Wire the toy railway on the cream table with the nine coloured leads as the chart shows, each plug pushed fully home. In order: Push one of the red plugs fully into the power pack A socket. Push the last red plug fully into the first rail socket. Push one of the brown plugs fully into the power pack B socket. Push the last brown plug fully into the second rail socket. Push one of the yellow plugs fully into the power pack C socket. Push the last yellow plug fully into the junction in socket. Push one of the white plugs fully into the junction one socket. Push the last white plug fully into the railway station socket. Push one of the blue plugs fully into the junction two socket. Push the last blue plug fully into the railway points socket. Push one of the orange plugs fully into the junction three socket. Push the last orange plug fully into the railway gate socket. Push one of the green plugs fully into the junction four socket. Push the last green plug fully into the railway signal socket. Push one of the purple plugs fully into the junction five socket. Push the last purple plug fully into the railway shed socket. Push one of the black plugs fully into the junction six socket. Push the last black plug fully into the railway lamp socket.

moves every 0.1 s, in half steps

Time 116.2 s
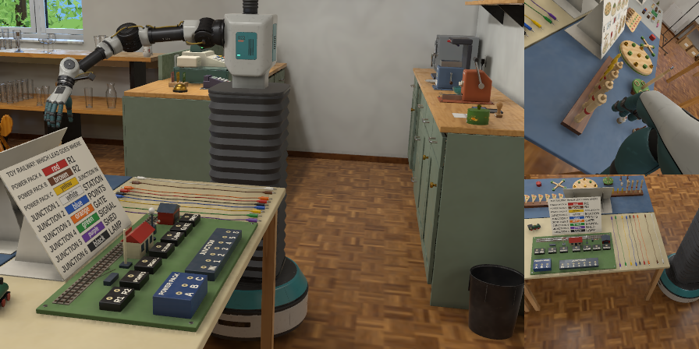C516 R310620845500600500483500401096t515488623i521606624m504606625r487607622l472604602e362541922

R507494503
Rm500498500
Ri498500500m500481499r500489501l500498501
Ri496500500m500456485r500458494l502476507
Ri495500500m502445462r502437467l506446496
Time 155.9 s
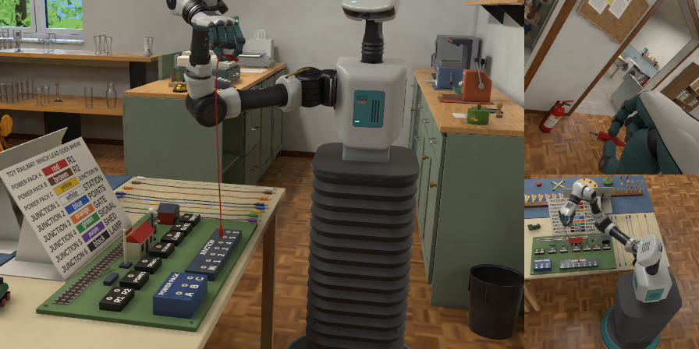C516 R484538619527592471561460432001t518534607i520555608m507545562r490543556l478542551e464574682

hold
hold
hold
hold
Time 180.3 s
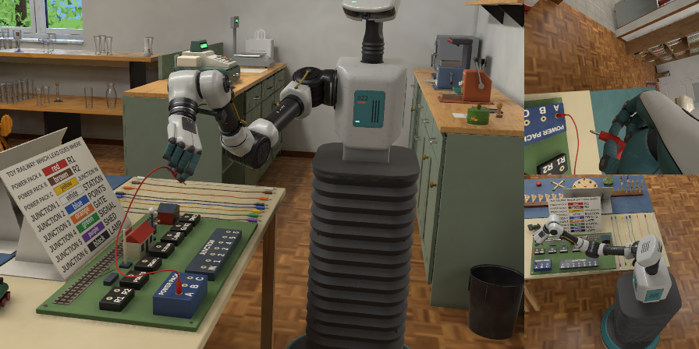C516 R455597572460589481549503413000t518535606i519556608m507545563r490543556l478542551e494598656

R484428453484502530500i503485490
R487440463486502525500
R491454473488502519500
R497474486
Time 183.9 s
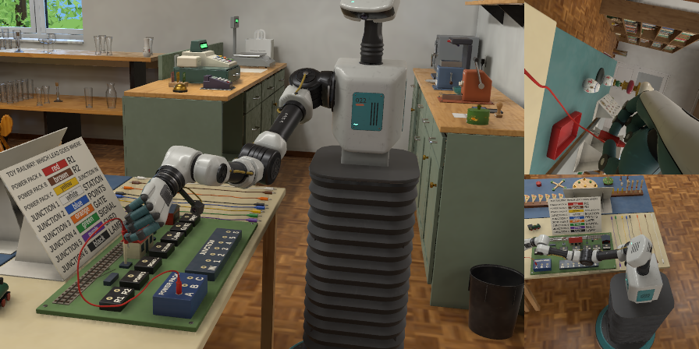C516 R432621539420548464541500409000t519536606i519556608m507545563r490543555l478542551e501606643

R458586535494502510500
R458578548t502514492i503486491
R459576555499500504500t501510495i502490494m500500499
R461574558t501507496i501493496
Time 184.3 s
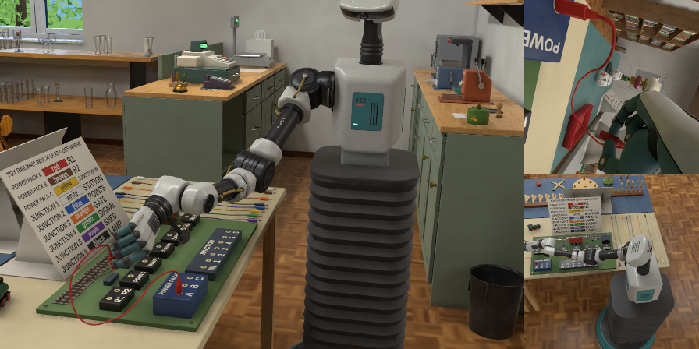C516 R424636547418545464541500409000t519535606i519556608m507545563r490543555l478542551e498613651

R466572554
R473562543
R483552528
R494540515
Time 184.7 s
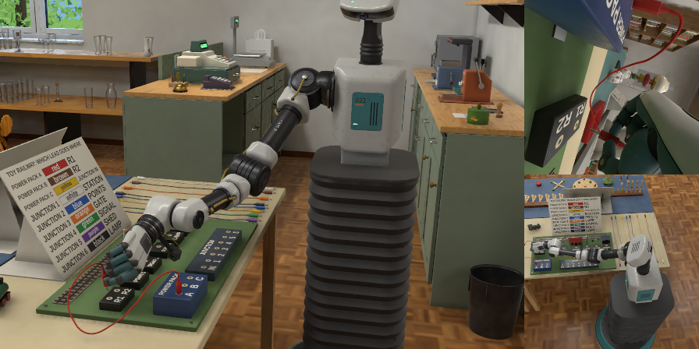C516 R418651555418544463541500409000t519535606i519556608m507545562r490543555l478542551e495617657

R500520504
hold
hold
hold
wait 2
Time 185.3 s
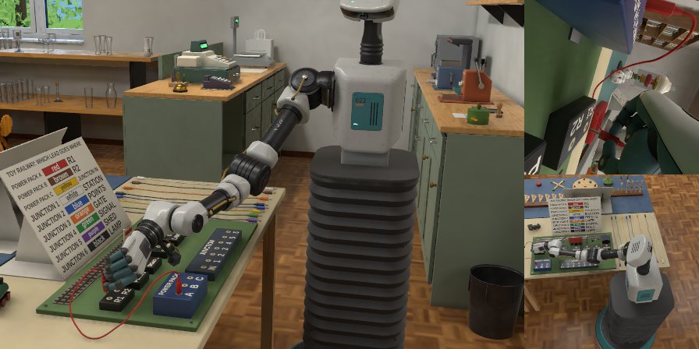C516 R417653556418544464541500409000t519535606i519556608m507545562r490543555l478542551e495617657

R507496505
R510498508
hold
R505498504
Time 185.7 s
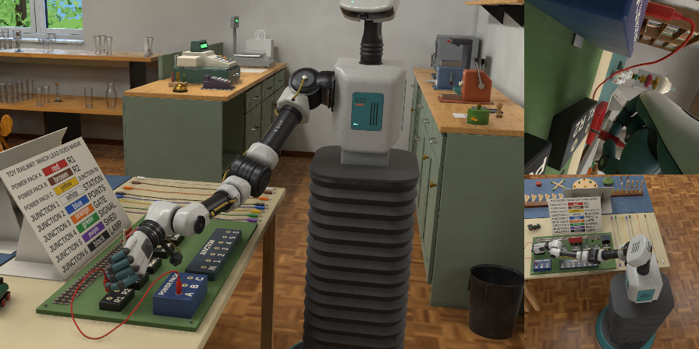C516 R418654556418544464541500409000t519535606i519556608m507545562r490543555l478542551e495618658

R504498501
R504502501
R503502503
R503502503
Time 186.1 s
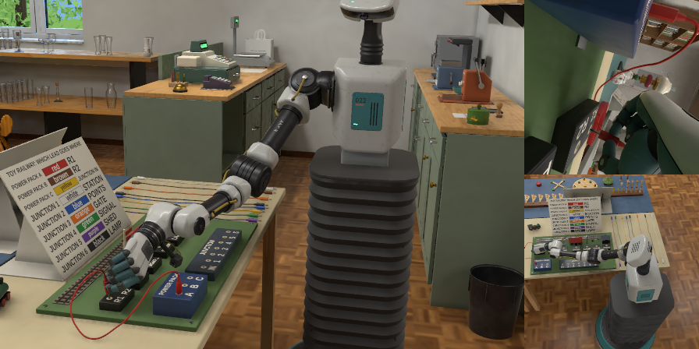C516 R418655556418544464541500409000t519535606i519556608m507545562r490543555l478542551e495618658

hold
hold
hold
R505498504
R509500505t500507497m500500501
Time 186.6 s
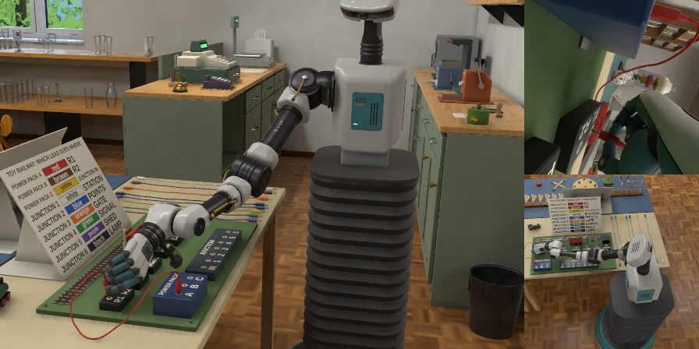C516 R418655556418544464541500409000t519535606i519556608m507545562r490543555l478542551e495618658

R509502505
R509502504
R506502502t500509496i502491495
R503504503t501511494i503489493
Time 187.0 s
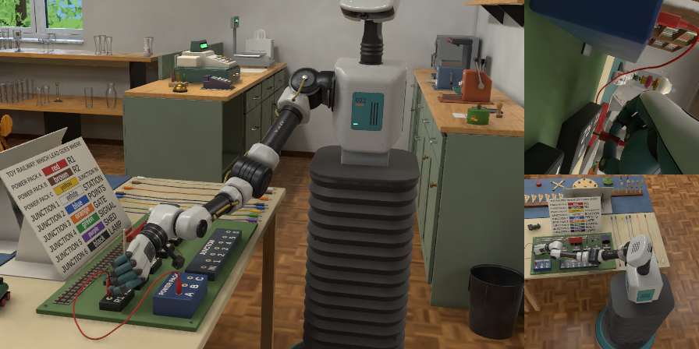C516 R420656557418544463541500409000t518535606i519556608m507545563r490543555l478542551e496619658

R502506505t502512493i503488492
R502508505t502514492i503486491
R502508505t502515492i503485490
Rt502516491i504484489
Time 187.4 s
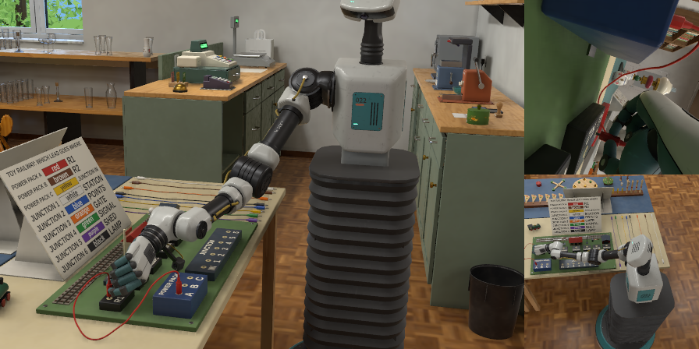C516 R419657557418544463541500409000t518535606i519556608m507545563r490543555l478542551e496619658

hold
hold
R502506505
R502510505503500499500
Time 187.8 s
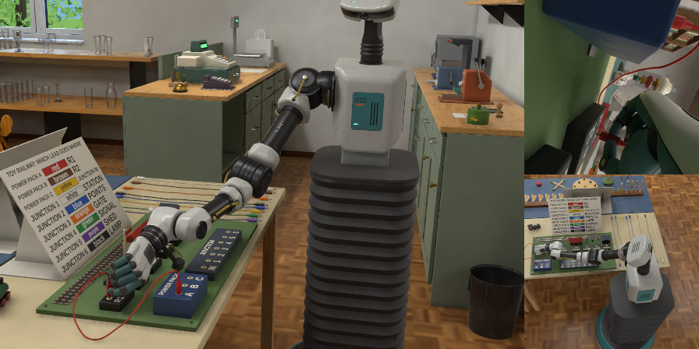C516 R419657557418544463541500409000t518535606i519556608m507545563r490543555l478542551e496619658

R502512505
R502516505
R502518505
R502520507
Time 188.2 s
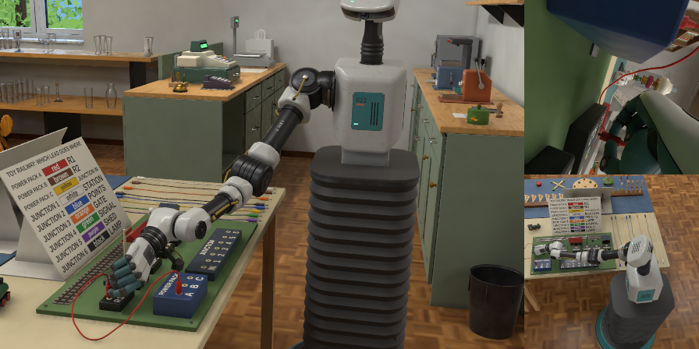C516 R419658556418544463541500409000t517536606i519556608m507545563r490543555l478542551e496618657

R503522508
R503524508
hold
hold
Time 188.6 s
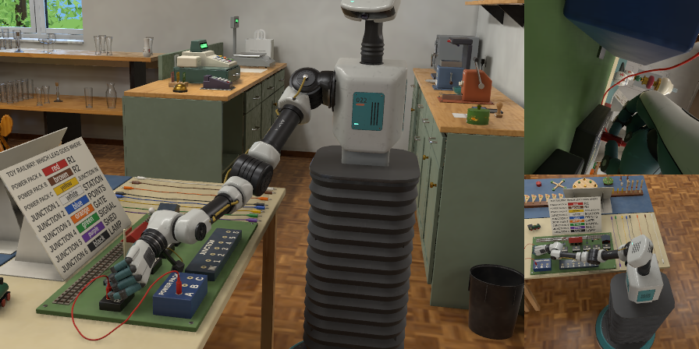C516 R419659557418544463541500409000t516536605i518556608m507545563r490543555l478542551e496617656

R502504505t503512494i503487492
R503494503t501504498i501495498
R504492501t500499500i500501500
R503492503t500497500i500503500
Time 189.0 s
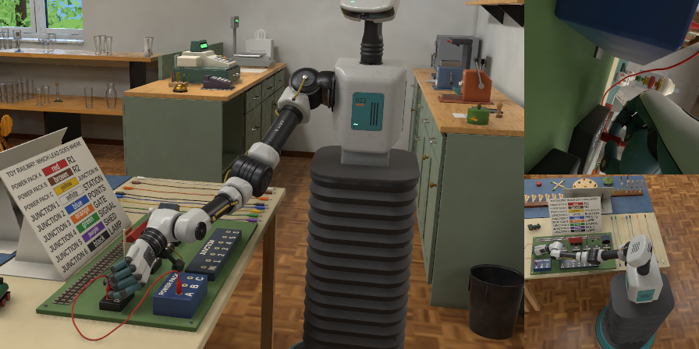C516 R419659557418545464541501409001t517535606i518556608m507545563r490543555l478542551e496618657

Rt499495501i499505500
R505492504t500493500i499509499m500499505r500498504l500498504
R522484509t501496500m500499506l500499503
R540474518i500504500m499500506r500498507l501498505
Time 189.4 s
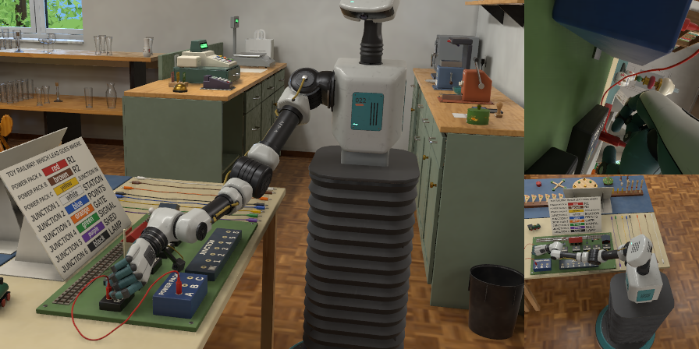C516 R420658557418545464541501409012t517528606i518565607m507544567r490542559l478541554e497620659

R553462525m499500506r500499504l500500503
R551452524m500499505r500500504l500500503
R540432518r500500502l500500502
R529412513501500498500m500500502r500500502
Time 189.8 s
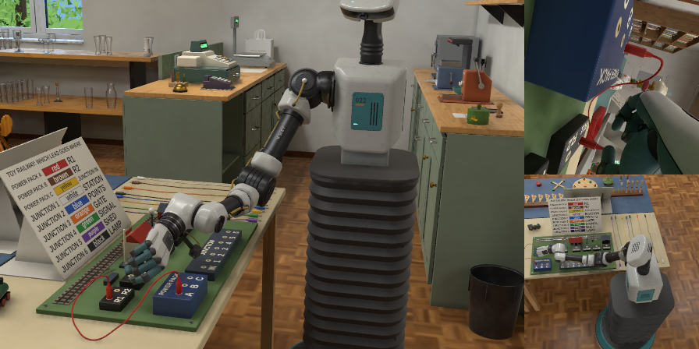C516 R430649561418545464541501409012t518528606i518566608m506543573r490541564l478540557e499629668

R524398516501502492500r500500502l501500501
R526400521502504484500l501500501
R524426526503508475500r500499501
R523460528504510467500l500499501
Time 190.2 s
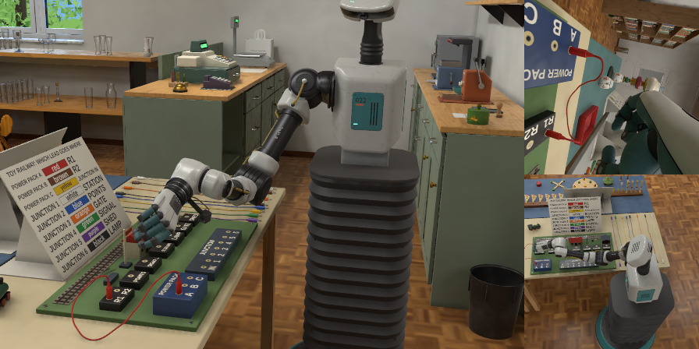C516 R435632565422554467538498408012t518528606i518566608m506544574r490541566l479540559e496628670

R521480529506512464500
R520486531504512463500i500499499
R518486531504512463500i500499500
R518488531504512461500
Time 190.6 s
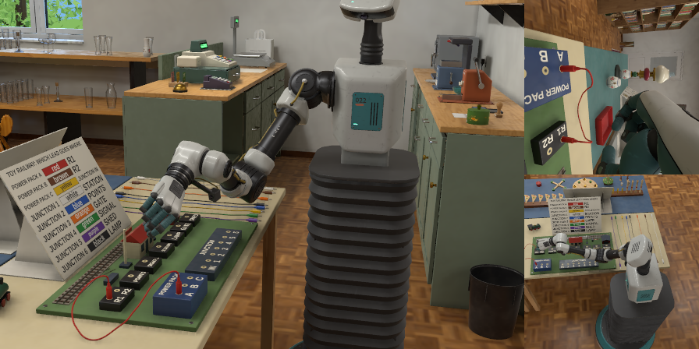C516 R439630571434570473530492405012t518528606i518566607m506544574r490540566l478539559e492626672

R517488528506512462500
R517490528506512464500
R517488528504512463500
R517490528504512463500
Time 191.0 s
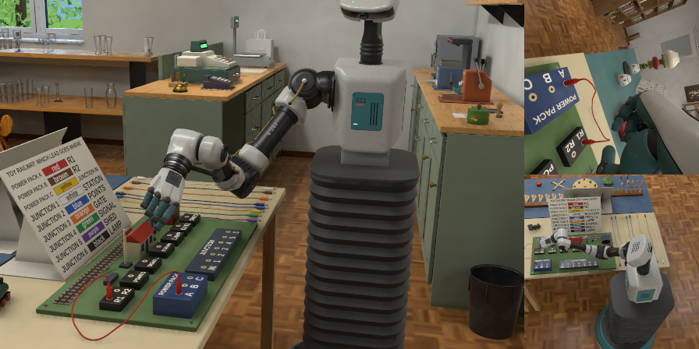C516 R443629577453586481520489403011t518528606i518565608m506544574r490540566l478539559e486623675

R517490528504512463500
R517490528504510461500
R517490528504510461500t500501501
R514490529506512464500
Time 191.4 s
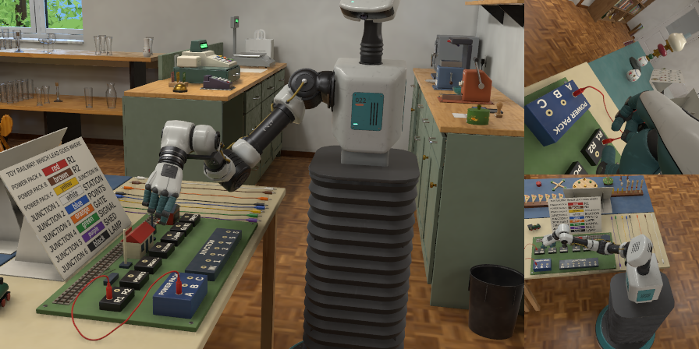C516 R447628583480597487507488401011t518528606i518565608m506544574r490540566l478539559e480619679

R516492530506512464500
R516492530504512463500
R517492528504510463500
R516492530504510463500t500500499
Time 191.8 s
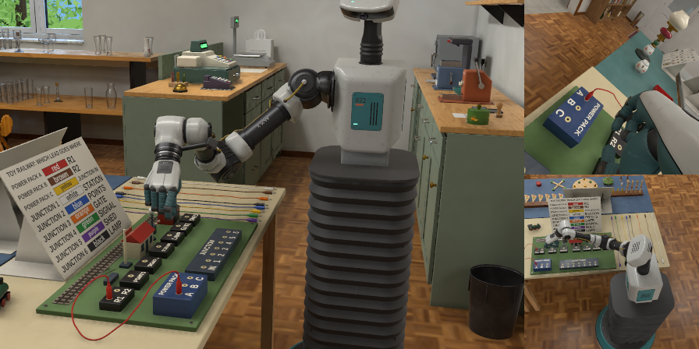C516 R451627589504599491496491401011t518529607i518565608m506544574r490540566l478539559e473615686

R516492530504512463500i500499500
R516492530504512463500
R518492531504510463500
R517494528504510467500
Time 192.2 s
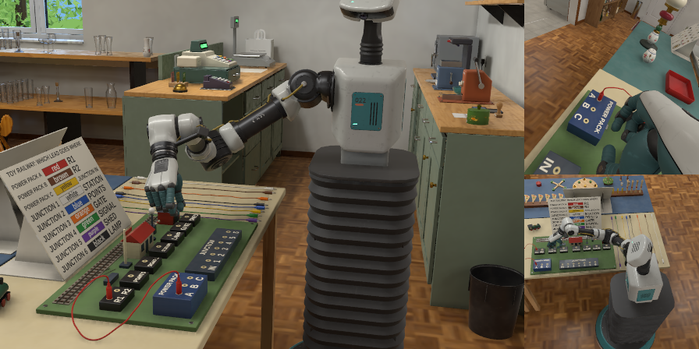C516 R455626595529595492486496401010t518529606i518565608m506544574r490540566l478539559e466609695

R514494525504508474500
R511494517503506482500
R507494509500504489500
hold
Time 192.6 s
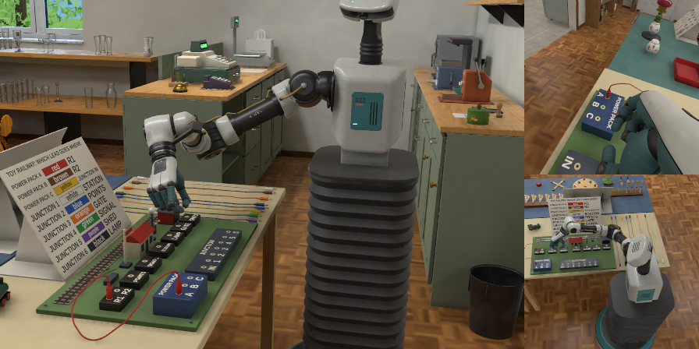C516 R457626598542591492481500402010t518529606i518565608m506544574r490540566l478539559e462604701

hold
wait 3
R501498503
R499498502
hold
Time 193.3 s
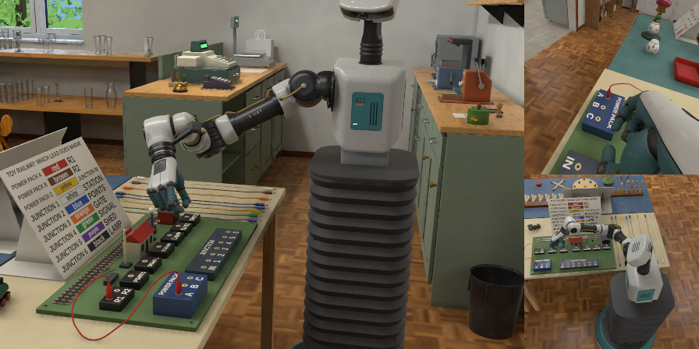C516 R457626599542590492481500402010t518529606i518565608m506544574r490540566l478539559e462603702

hold
hold
B499500500
B495500500
B488500500
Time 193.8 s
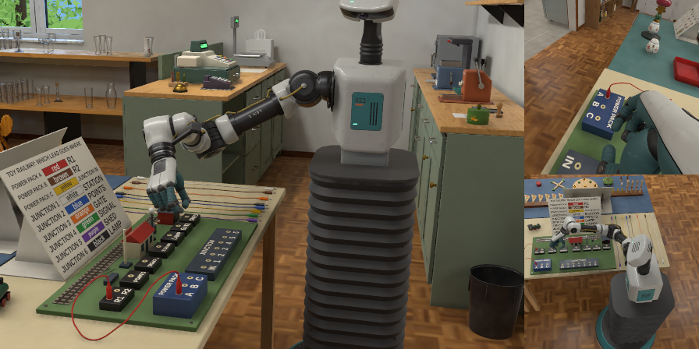C516 R457626599543590492481500402010t518529606i518565608m506544574r490540566l478539559e462603703

B481500500
B475500500
B469500500
B463500500
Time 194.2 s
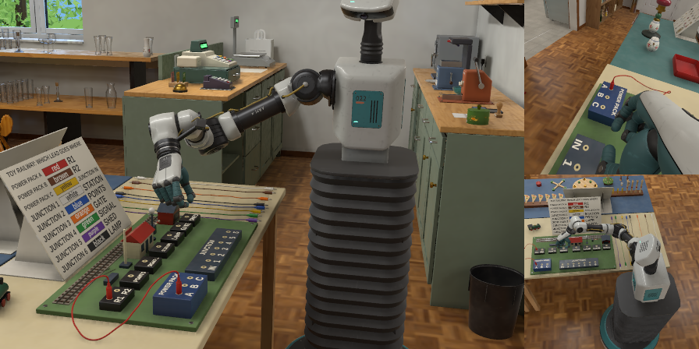C516 R459626610542590492481500402010t518529606i518565608m506544574r490540566l478539559e463603712

B457500500
B452500500
R503496503 B447500499
B442500499
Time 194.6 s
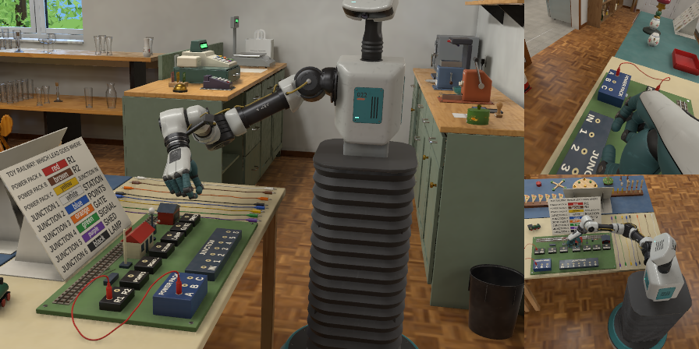C516 R463626627542590492481500402010t518529606i518565608m506544574r490540566l478539559e467603731

B437499500
B433499500
B431500500
B427500499
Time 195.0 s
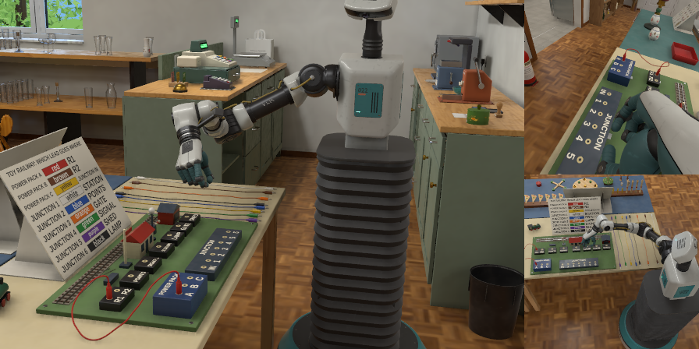C516 R468626657543590492481500402010t518529606i518565608m506544574r490540566l478539559e472603757

B426500500
B423500500
B422500500
B422500499
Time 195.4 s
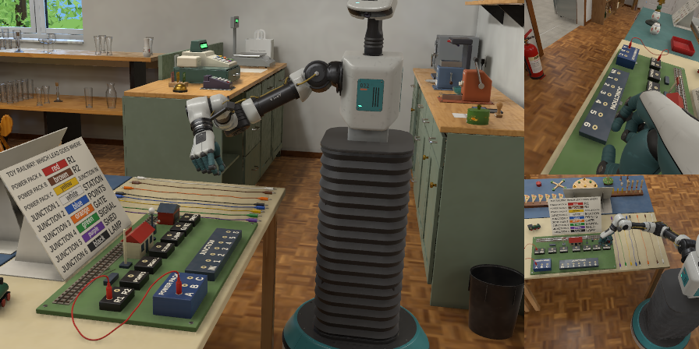C516 R474626688542590492481500402010t518529606i518565608m506544574r490540566l478539559e478603787

B422500499
B421499500
B422499500
B424500500
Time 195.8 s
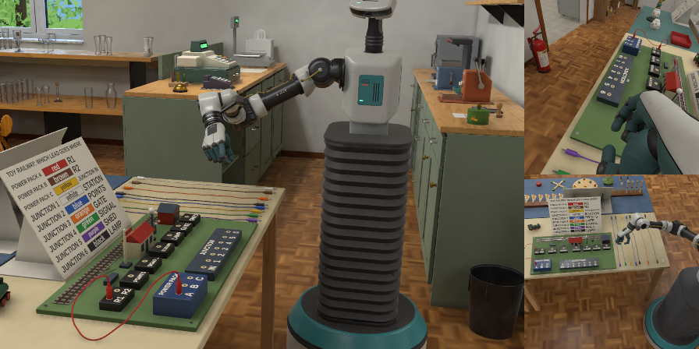C516 R480626719543590491481500402010t518529606i518565608m506544574r490540566l478539559e484604818

B426500499
B428500500
B433500500
B436500500
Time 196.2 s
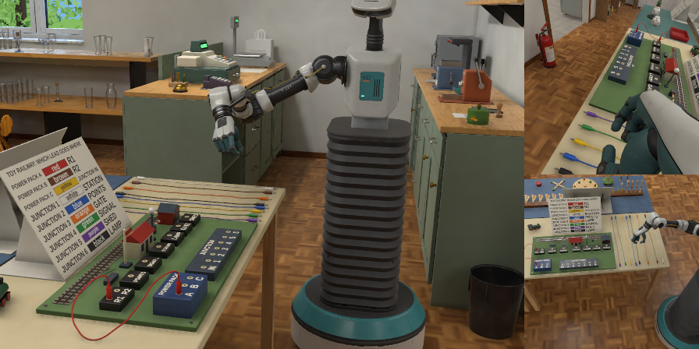C516 R485626748542590491481500402010t518529606i518565608m506544574r490540566l478539559e490604848

B440500499
B444500499
B450500500
B455500500
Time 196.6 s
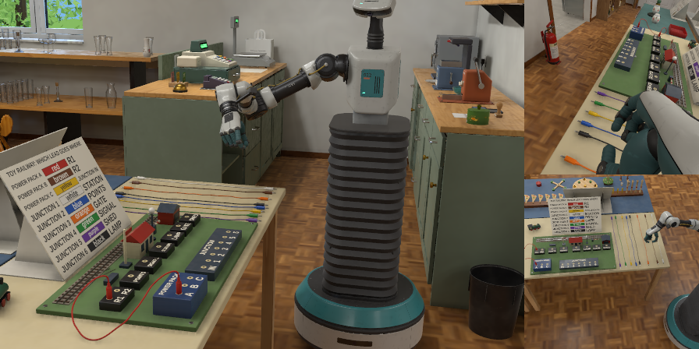C516 R489626770542590491481500402010t518529606i518565608m506544574r490540566l478539559e494603871

B460500500
B465500500
B472500500
B478500500
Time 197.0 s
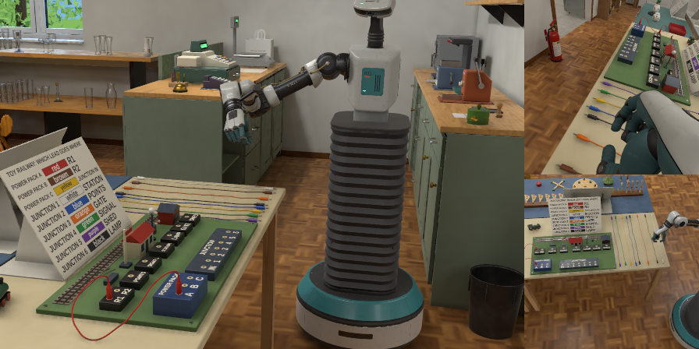C516 R492626784542590491480500402010t518529606i518565608m506544574r490540566l478539559e497603885

B484500500
B491500500
hold
hold
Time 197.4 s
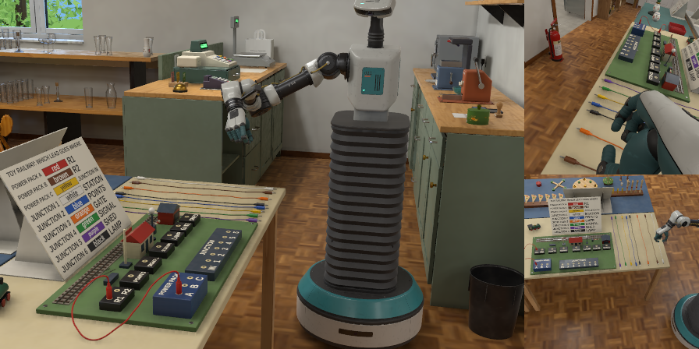C516 R493626787542590491480500402010t518529606i518565608m506544574r490540566l478539559e498603889

hold
Rt500498503i499503504
Rt500490512i497513513
Rt502474518i497529517
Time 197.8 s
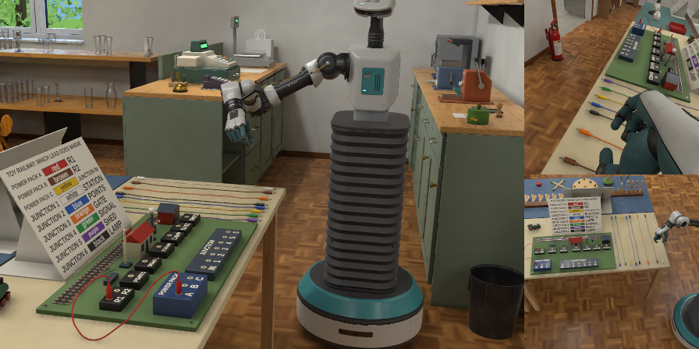C516 R493626786542590491480500402021t518523614i516574618m506544574r490540566l478539559e498603889

Rt499468514i499532511
Rt500472505i501524501
Rt497483499i501512498
hold
